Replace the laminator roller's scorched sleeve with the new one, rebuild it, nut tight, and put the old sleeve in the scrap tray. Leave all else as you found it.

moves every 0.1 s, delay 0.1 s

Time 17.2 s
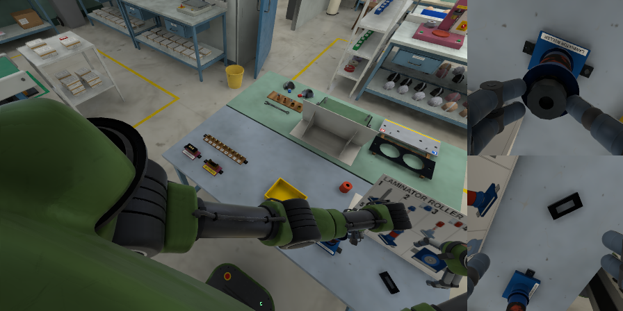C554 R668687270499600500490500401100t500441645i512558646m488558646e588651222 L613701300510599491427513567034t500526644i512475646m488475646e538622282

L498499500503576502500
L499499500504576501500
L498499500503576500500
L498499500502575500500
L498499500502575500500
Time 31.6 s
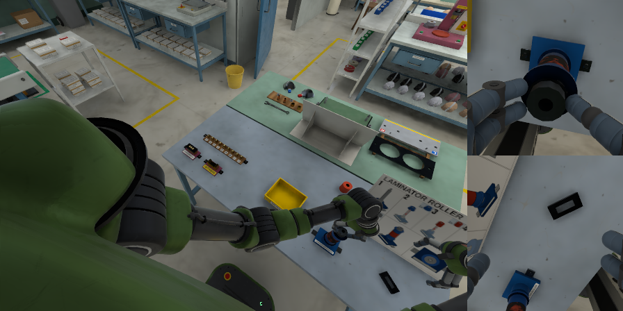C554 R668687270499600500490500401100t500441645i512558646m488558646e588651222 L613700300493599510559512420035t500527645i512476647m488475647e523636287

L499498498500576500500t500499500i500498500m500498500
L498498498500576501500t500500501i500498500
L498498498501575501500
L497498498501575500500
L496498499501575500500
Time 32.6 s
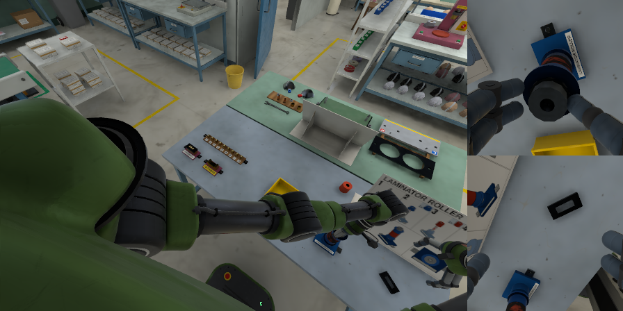C554 R668687270499600500490500401100t500441645i512558646m488558646e588651222 L614700300515599502402515490037t500528646i512473646m488474647e541617286

L497498500501575502500
L498498500502575502500
L497499500503576503500
L498499500503576502500
L498499500504576502500
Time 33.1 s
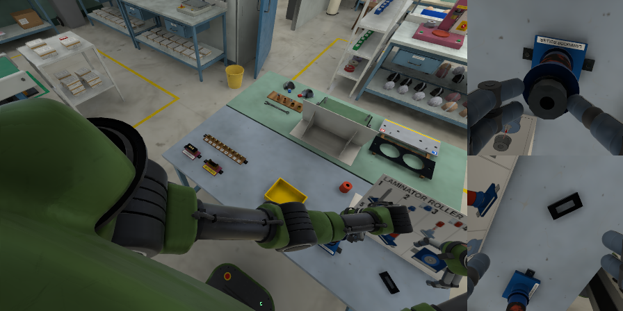C554 R668687270499600500490500401100t500441645i512558646m488558646e588651222 L614700300509599491434513574037t500528646i512473646m488474647e535625280

L498499500503576501500
L498499500503575500500
L498499500502575500500t500501500
L498499500501575499500
L499499501501563499500
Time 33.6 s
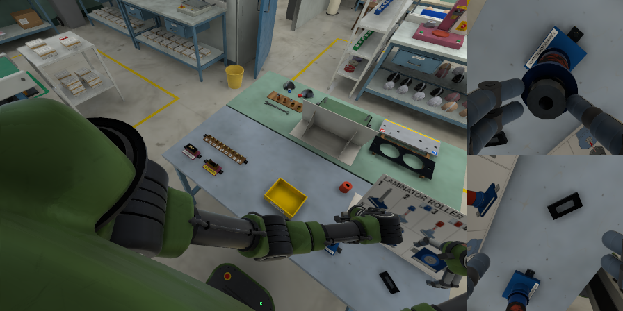C554 R668687270499600500490500401100t500441645i512558646m488558646e588651222 L614700300496599490531510594037t500528646i512473646m488474647e523637278

L499499502501541499500
hold
hold
hold
hold
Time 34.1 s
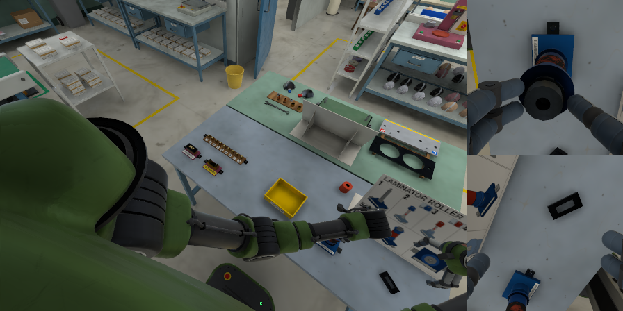C554 R668687270499600500490500401100t500441645i512558646m488558646e588651222 L614700300493600494570509571038t500528646i512473646m488474647e519640279

hold
L498499499500498499500t500496500i500504500m500504500
L498499499500496499500t500490500i500510500m500505500
L498499499500493499500t500495500i500505500m500505500
L498499500500491500500t500495500i500505500m500505500
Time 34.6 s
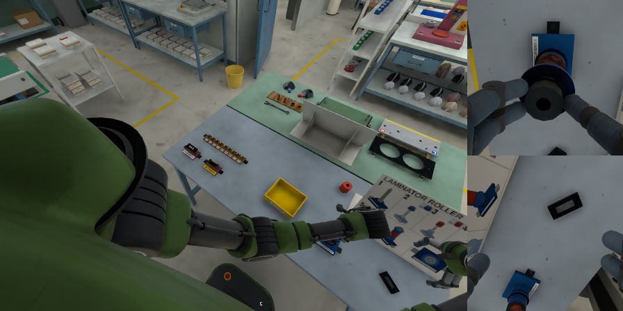C554 R668687270499600500490500401100t500441645i512558646m488558646e588651222 L614700300494600493567509574028t500524646i512478647m488478647e519640279

L498499499499487500500t500501500i500499500m500505500
L498499500499480500500t500493498i500504499m500503499
L497500499499463500500t500484494i500511496m500510496
L497500500500444500500t500476490i500518494m500515494
L497499499500430500500t500476490i500518494m500515494
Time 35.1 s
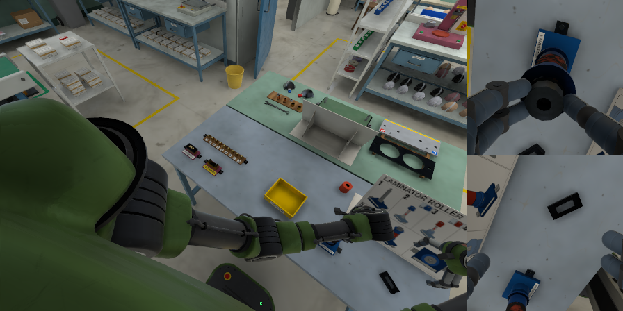C554 R668687270499600500490500401100t500441645i512558646m488558646e588651222 L613700300497599490536510593025t500522645i512480646m488480646e522638278

L497499499500423501500
L497498499499421500500m500515494
L497498499498420500500
L497498498498420499500i500517494
L497498498498420499500
